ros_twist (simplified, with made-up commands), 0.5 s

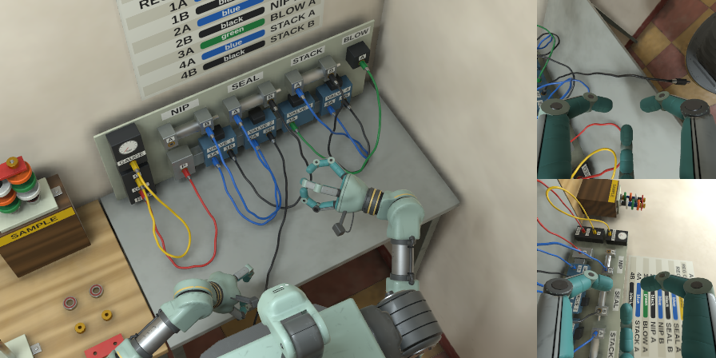R 497 -249 305, 71 71 0, 29 -29 91, 42, tips 0 -29 133, 25 15 132, -25 14 133. L 394 -40 108, 25 -53 -81, -94 9 -34, 42, tips 0 29 133, 25 -15 132, -25 -14 132. Base. Camera -254 172 1761, 46 -21 -86, -42 -91 -1

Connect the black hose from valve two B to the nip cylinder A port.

right_twist: {linear: {x: 0.000, y: -0.001, z: 0.000}, angular: {x: 0.01, y: 0.00, z: 0.00}}
right_gripper: {position: 0.042}
right_thumb: {thumb_x: 0.000, thumb_y: 0.000, thumb_z: 0.000}
right_index: {index_x: 0.000, index_y: 0.000, index_z: 0.000}
right_middle: {middle_x: 0.000, middle_y: 0.000, middle_z: 0.000}
left_twist: {linear: {x: 0.000, y: -0.079, z: -0.059}, angular: {x: 0.55, y: 0.30, z: -0.12}}
left_gripper: {position: 0.042}
left_thumb: {thumb_x: 0.000, thumb_y: 0.000, thumb_z: 0.000}
left_index: {index_x: 0.000, index_y: 0.000, index_z: 0.000}
left_middle: {middle_x: 0.000, middle_y: 0.000, middle_z: 0.000}
cmd_vel: {linear: {x: 0.000, y: 0.000}, angular: {z: 0.000}}
